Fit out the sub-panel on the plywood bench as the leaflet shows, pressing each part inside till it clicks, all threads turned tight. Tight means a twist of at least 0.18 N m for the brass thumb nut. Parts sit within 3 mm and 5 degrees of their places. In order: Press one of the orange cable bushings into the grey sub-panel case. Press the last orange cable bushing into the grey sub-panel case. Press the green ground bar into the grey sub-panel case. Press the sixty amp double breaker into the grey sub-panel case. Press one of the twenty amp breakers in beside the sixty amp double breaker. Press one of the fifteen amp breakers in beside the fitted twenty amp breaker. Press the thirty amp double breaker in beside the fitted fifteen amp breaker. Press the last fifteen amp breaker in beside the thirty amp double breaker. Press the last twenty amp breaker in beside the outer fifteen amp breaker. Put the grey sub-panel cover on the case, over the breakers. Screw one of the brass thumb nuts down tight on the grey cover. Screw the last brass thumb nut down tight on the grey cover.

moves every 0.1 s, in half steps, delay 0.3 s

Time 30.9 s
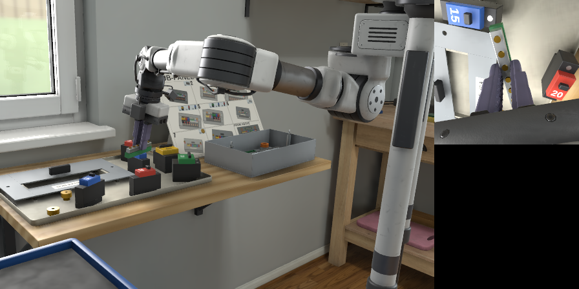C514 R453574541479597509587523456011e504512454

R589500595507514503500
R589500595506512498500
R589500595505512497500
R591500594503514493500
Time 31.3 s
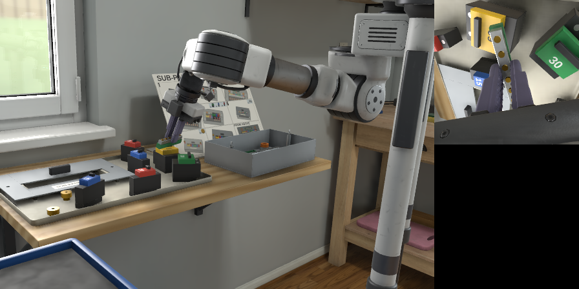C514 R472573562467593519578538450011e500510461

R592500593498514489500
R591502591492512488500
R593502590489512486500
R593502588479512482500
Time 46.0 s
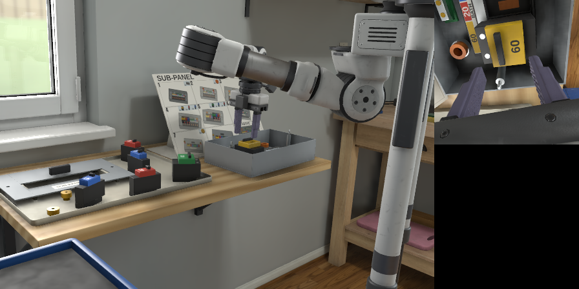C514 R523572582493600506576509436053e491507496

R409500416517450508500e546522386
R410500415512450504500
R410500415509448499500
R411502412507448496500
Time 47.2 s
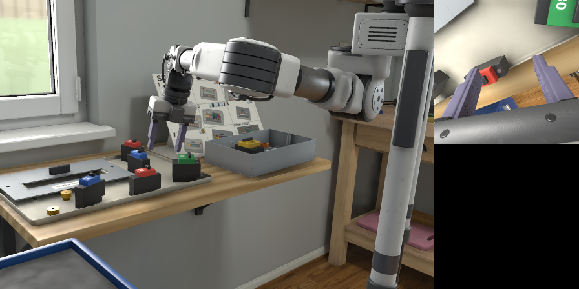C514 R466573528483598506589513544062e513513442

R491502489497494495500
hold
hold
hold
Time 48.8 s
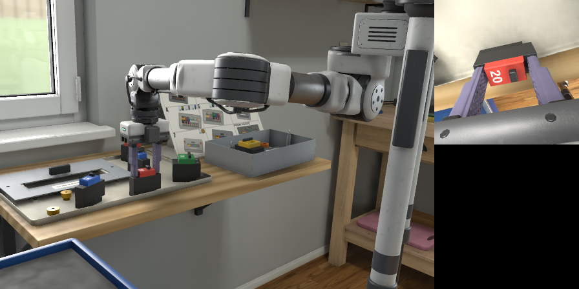C514 R458585518499600500580501561044e510519444

R500502500500500500490
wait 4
R500486500
R500466500
R503434505501498502500
R509410511502494503500e511464498
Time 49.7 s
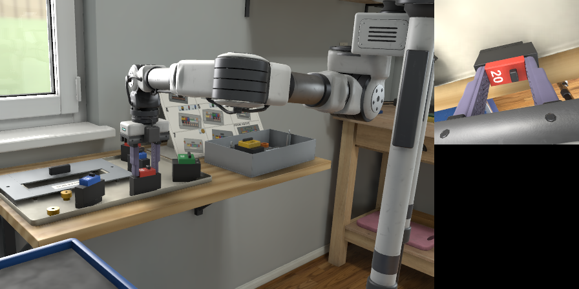C514 R458585518499600500580501561043e510519444

R519396523504486510500
R534400538508476516500
R551426558514466522500
R565456572519456526500
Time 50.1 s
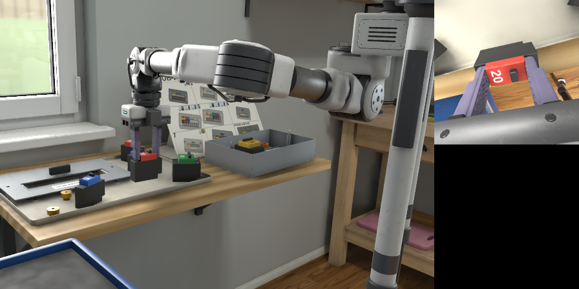C514 R459572519498600501578501562043e511513444

R574480583522450524500
R582494588525448517500e487492517
R585498588527448509500e466516529
R585500588528450499500
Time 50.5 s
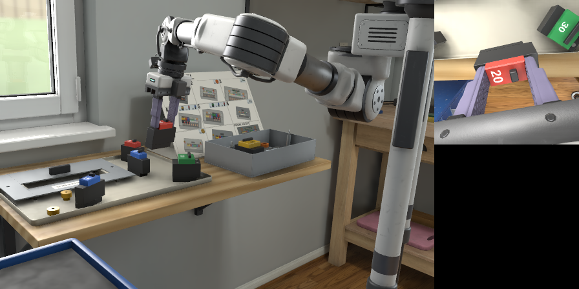C514 R469556531481598508560505580043e516503443

R586500587527450490500
R589500588526450486500e460484571
R590500585523450481500e448510585
R589500584518450477500e448508597
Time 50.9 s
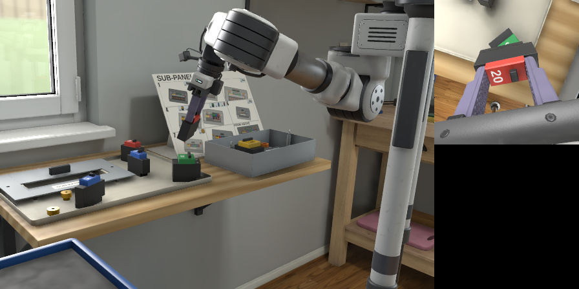C514 R485555547469594515530494595043e511501450

R589500584510448475500e452498615
R590500582502446473500e456504637
R592502581493446471500e471496644
R590506575485448469500e490482644
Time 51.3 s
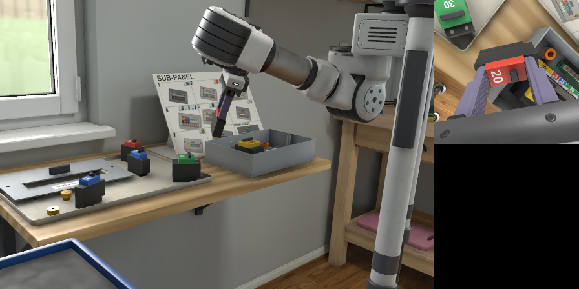C514 R507555569475594522487474596043e500500468

R578512564481454474500e501482625
R563520550483464480500e504496599
R538526530490478488500
R516526514496490493500
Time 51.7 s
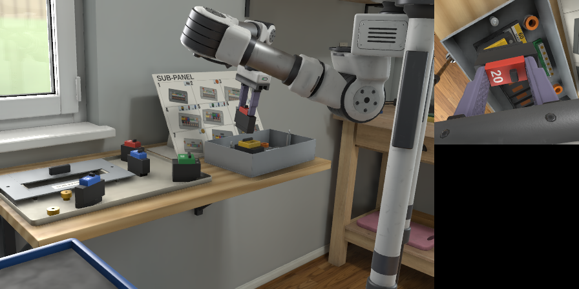C514 R527556586490599510446486583043e494498499

R504516502
hold
hold
hold
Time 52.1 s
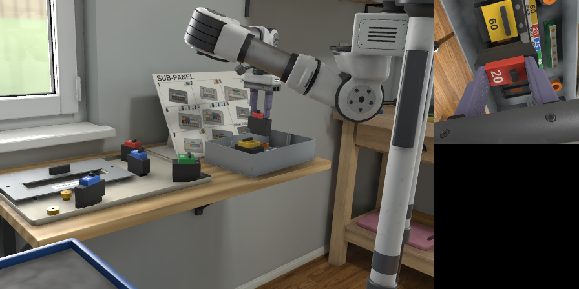C514 R536561594500600500431500572043e495499514

R498512501
R497530499
R499552498
R500566500
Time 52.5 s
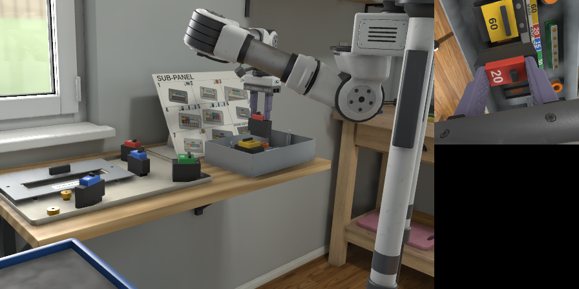C514 R536562594500600500431500572043e494499514

R500558500
R500544500
R500532500
R500524500
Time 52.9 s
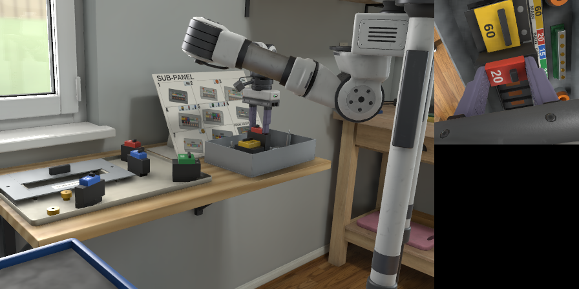C514 R536574594500600500431500572043e493503515

R500522500
R500524500
R500526500
R500532500
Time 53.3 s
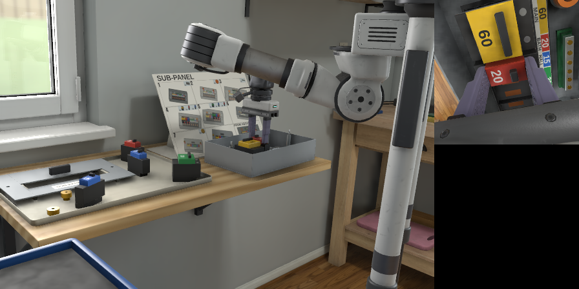C514 R536581594500600500431500572043e492507516

R500534500
R500532500
R500514500e496512498
R500498500
R500494500
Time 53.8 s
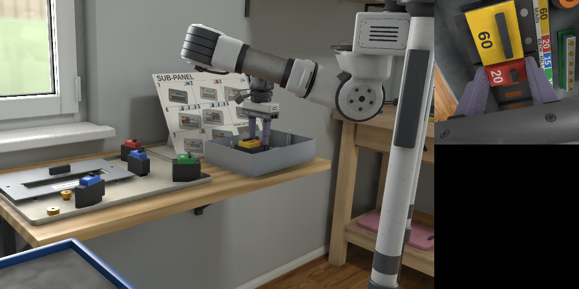C514 R536582594500600501431499572043e492507516

hold
hold
R500498500500500500500
hold
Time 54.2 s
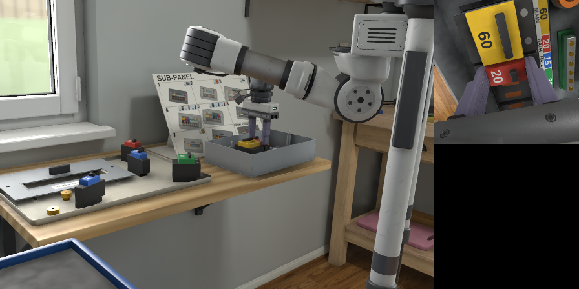C514 R536582594500600501431499572043e492508516

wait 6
R500500500500500500510
hold
hold
hold
hold
hold
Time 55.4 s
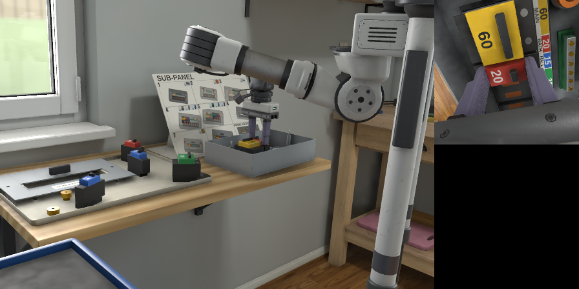C514 R536582594500600501431499572043e492508516

R500496500
R500482500
R494464499
R474450493506500506500
R448448486515500512500
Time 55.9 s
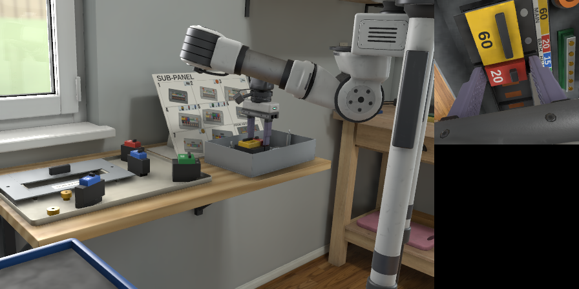C514 R536581594500600501431499572053e492508516

R419464473525500520500
R396482467529500527509
R385492461525500524500
R384496460518500521500
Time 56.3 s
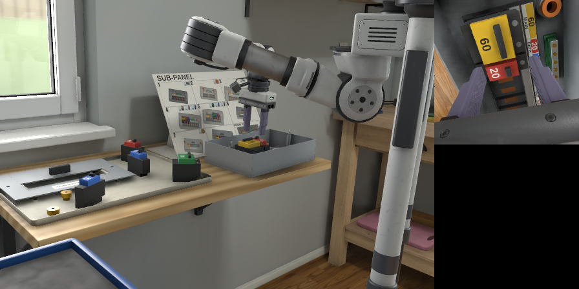C514 R530572592495600506431492572053e493503508

R386498459509500518500
R387500456504500514500
R387500456499500510500
R386502454494498506500
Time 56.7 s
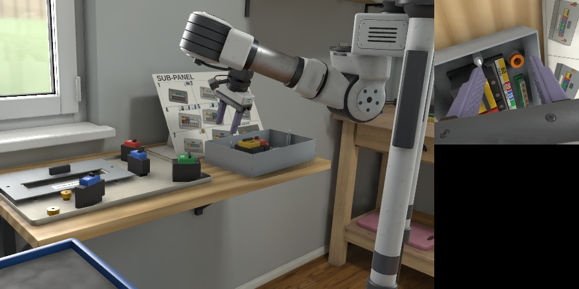C514 R506569584478594524435467568061e495502484

R390506454488498500500
R392510453486500492500
R395516451484500482500
R401520452480500472500
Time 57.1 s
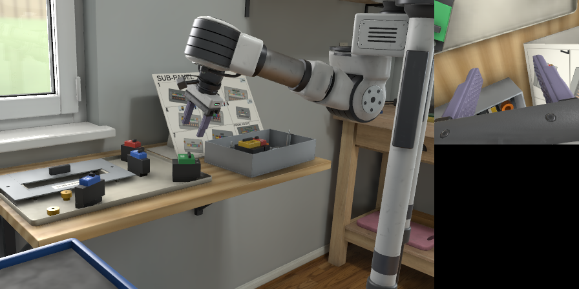C514 R481569574470593523437462568062e498505471

R414522458478500469500
R431518466480500472500
R454512477485500481500
R473506487492500488500
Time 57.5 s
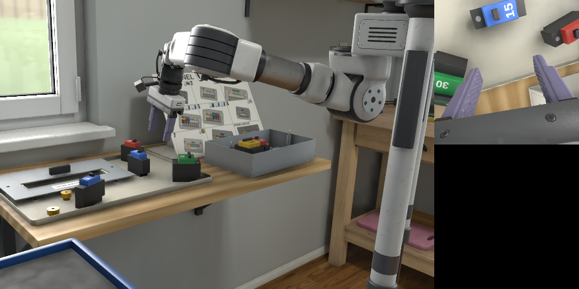C514 R458572563483598511433480572062e496509471

R489504493497500495500
hold
hold
hold
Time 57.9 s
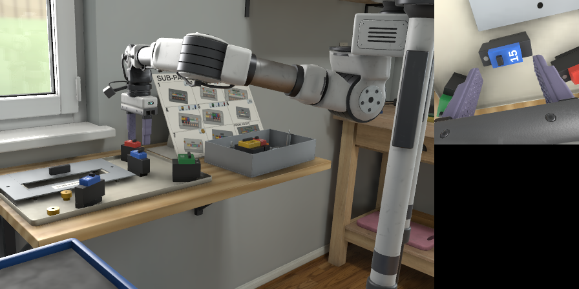C514 R447575558498600501432498573062e493512479

R501506502
R501516502500498500500
R501528502
R503538501
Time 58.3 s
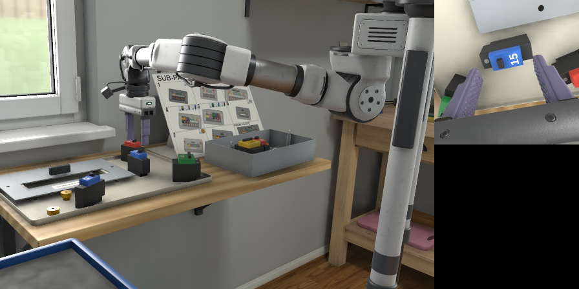C514 R447575558500600500432500573062e493512479

R503536501
R501526502499498498460
R501516502500498500460
R500508500500500500460
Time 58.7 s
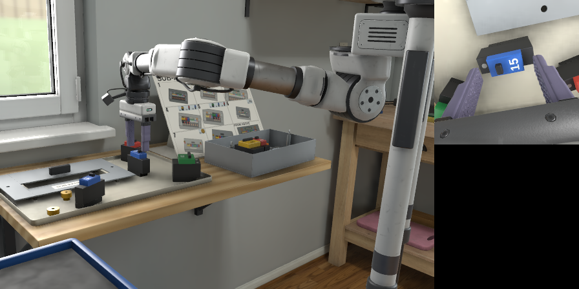C514 R447581558500600500431500573062e492515479

hold
R500500500500500500460
R500500500500500500460
R500500500500500500490
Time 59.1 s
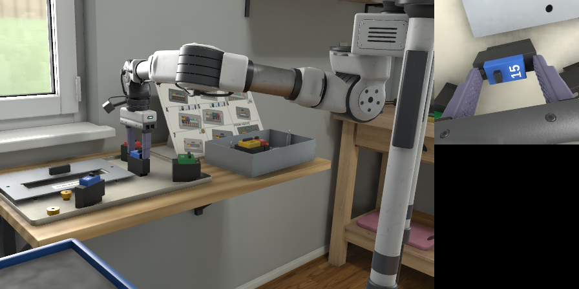C514 R447585558500600500431500572058e492517480

R500500500500500500490
R500500500500500500490
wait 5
R500484500e500498500
R501460502501502502500e502488499
R507426503502508503500
R516398506502516506500
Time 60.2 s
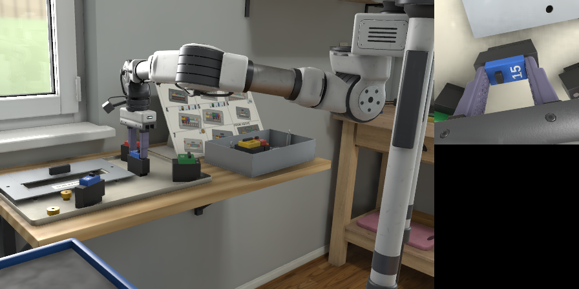C514 R447585558500600500431500572043e492517480

R532390517506534513500
R552402529508552521500
R565434535508566528500
R572468539507576533500
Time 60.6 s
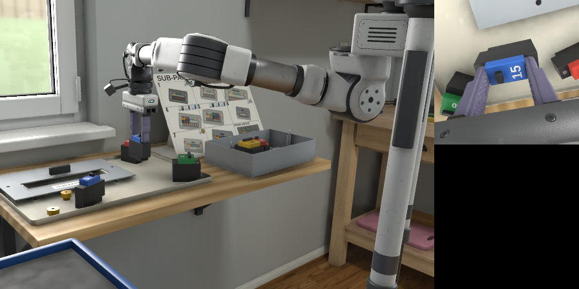C514 R449570559497600501435498576043e493510478

R578488541503580531500
R583496542498580530500
R586500542491582527500
R588500541487582525500
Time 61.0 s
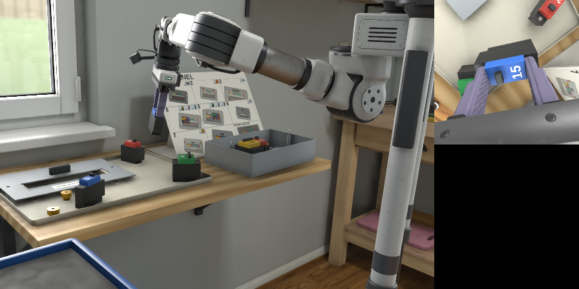C514 R460556565482598510472485595043e498502472

R591500542484582520500
R592500541482582516500
R592498541481584515500
R592500541480584513500e486500549
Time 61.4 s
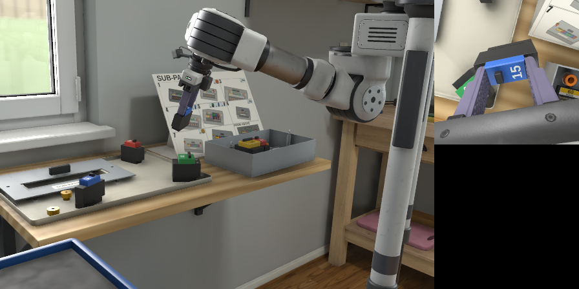C514 R481555575470593523542492590043e499501471

R594500540479584511500e485500559
R593500538476582511500e483504570
R592500536474582507500e477526583
R591502535471582502500e481530597
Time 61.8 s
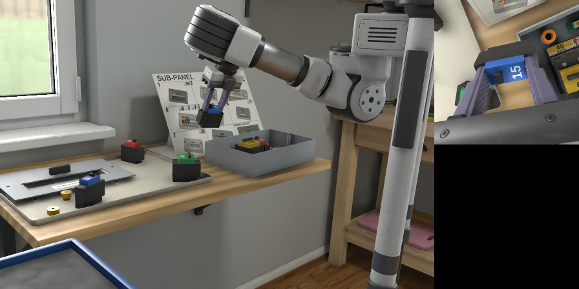C514 R501555584474593527587511548043e497499480

R590504533467580497500
R588506530464578492500
R578510526469572489500
R566518522475560487500
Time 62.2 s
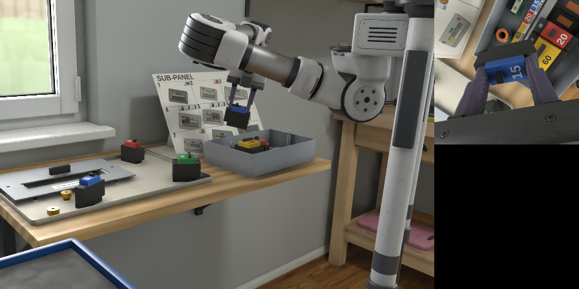C514 R521555592484597521597519485043e492503498

R542526514485538491500
R520528506494518494500
R506518501499506498500
hold
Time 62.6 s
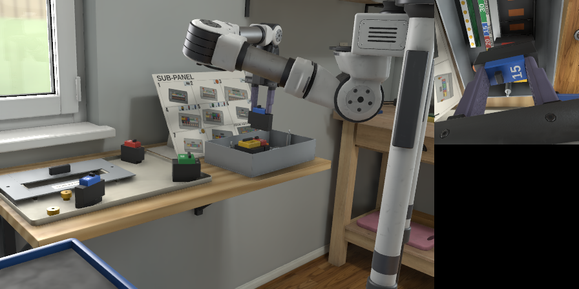C514 R538558598498600502576503435043e493505519

hold
hold
R500512500
R500530500
R500552500500502500500
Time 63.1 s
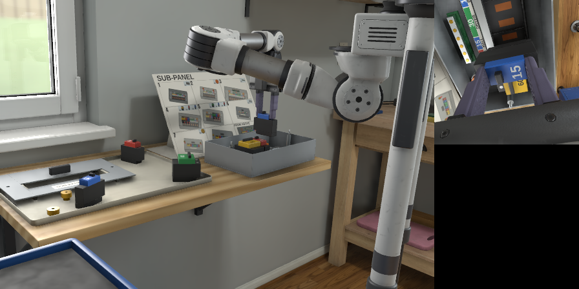C514 R541562599500600499570500428043e493508522

R500566500
R500560500
R500544500
R501530497
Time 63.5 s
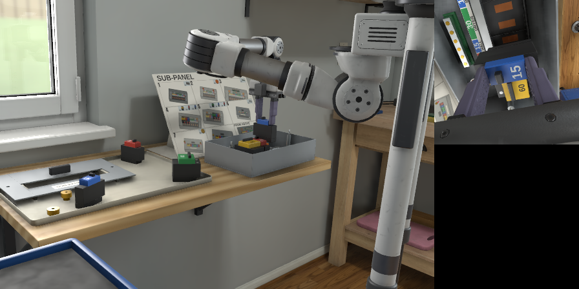C514 R541568599500600499570500428043e493511523

R502524499
R500524500
R500524500
R500526500
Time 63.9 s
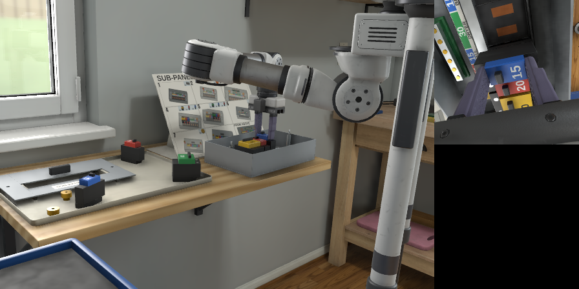C514 R541579599500600499569500428043e492516523

R500536500
R500536500
R500532500
R500516500
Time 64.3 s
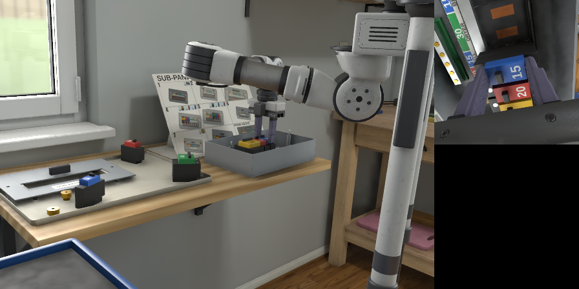C514 R541581599499600500569501428043e492517524

R500498500
R500494500
hold
hold
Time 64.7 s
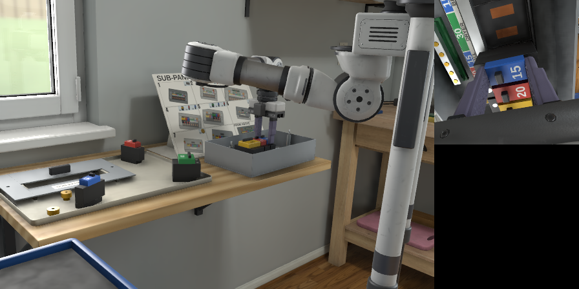C514 R541582599499600500569501428043e492517523

R500498500500500500500
hold
hold
hold
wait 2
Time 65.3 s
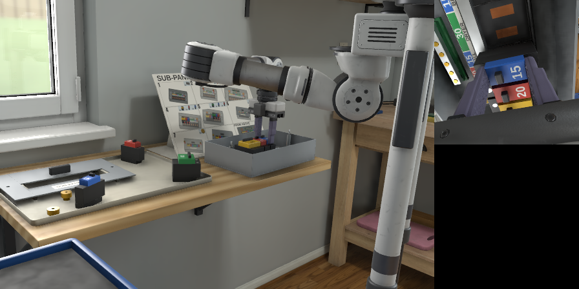C514 R541582599499600500569501428043e492517523

hold
hold
R500500500500500500510
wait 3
R500496500
R499480498500498500500
R490460495503496501500
R469446482514488508500
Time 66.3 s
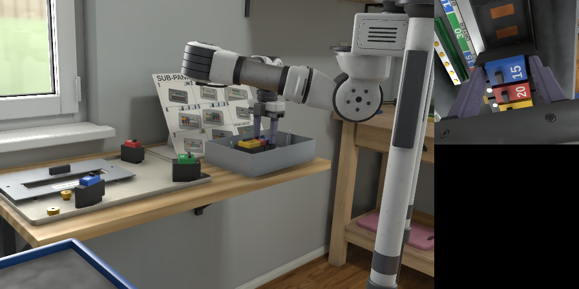C514 R541581599499600500569501428053e492517523

R445446466524478516500
R421466446533468519500
R402486435538460519509
R395496424530458514500e510514340
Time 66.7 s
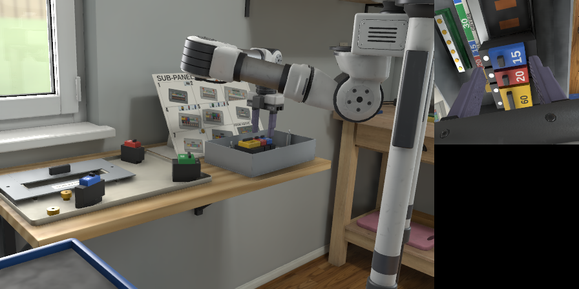C514 R539576598498600503571503430053e491512518

R395498420519456507500e520524360
R396500419507456500500e527520381
R398506418500456493500e532512401
R400514414491456482500e529512422
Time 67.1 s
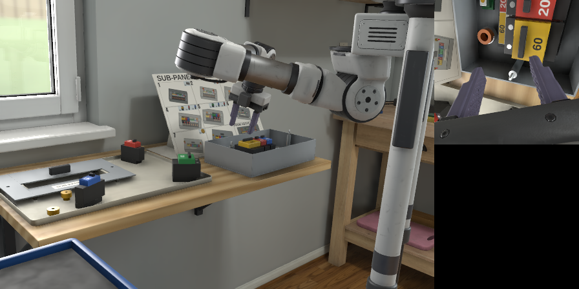C514 R518569583480594526586530458060e492511486

R408520414486458474500
R422524426480464468500
R440524439479470466500
R459516457482480476500
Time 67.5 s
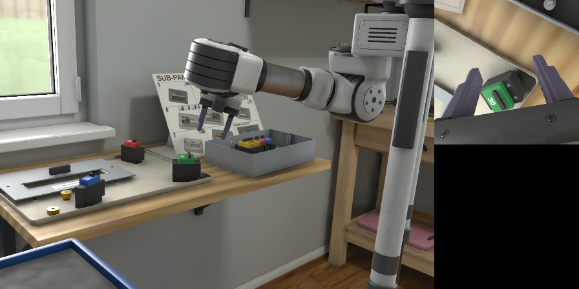C514 R498570567476595521595528485062e498515464

R477510475489488486500
R491504489494494494500
hold
hold
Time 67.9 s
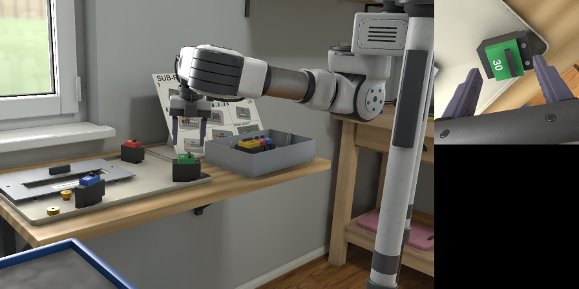C514 R482575551497600503600503509062e499517460

hold
R502508503500500500500
R503516505500498500500
R503528505
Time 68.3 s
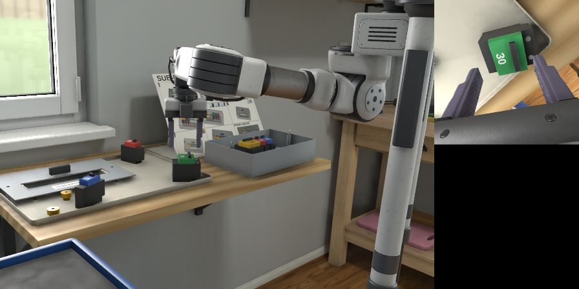C514 R480575550500600500599500512062e499516461

R503534505
R504534502
R500528500500500500460
R500518500500500500460
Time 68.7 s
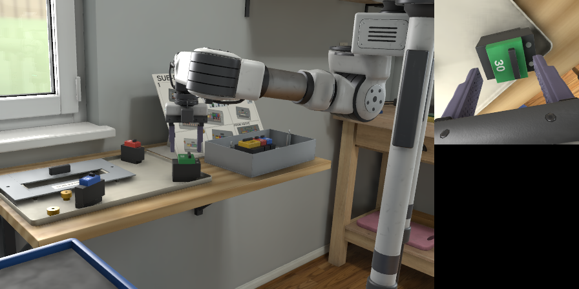C514 R481580551500600500599500513062e498518462

R500508500500500500460
hold
R500500500500500500460
R500500500500500500460
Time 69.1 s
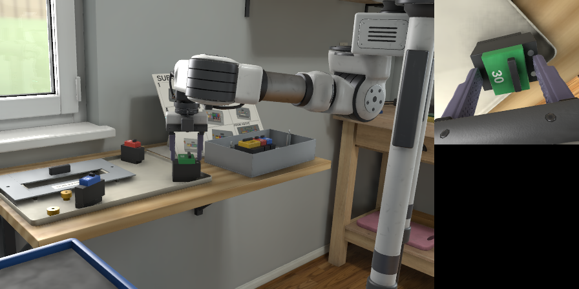C514 R481585551500600500599500513062e498521462

R500500500500500500490
R500500500500500500490
R500500500500500500490
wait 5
R500484500
R500462500500498500500
R502428503501494502500
